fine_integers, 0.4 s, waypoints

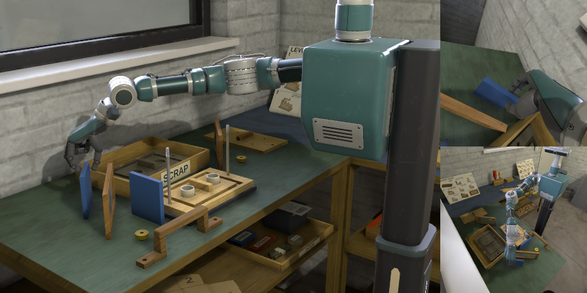R 701 153 966, 2 0 -100, 77 63 2, 26, tips 15 26 124, 24 67 126, 7 67 125, -10 40 66, -21 39 60. Base. Camera -316 1100 1486, 50 -80 -33, -85 -53 -1
70132,15350,96626,13390,28199,115,2578,1491,2628,12423,2394,6679,12565,657,6733,12546,-974,3999,6624,-2136,3907,6007,0,0,0

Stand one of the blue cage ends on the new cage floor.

70147,15335,96566,13389,28198,114,878,1501,3359,12426,2400,5593,12573,657,5714,12552,-976,4057,6623,-2107,3981,5963,1,1,-3
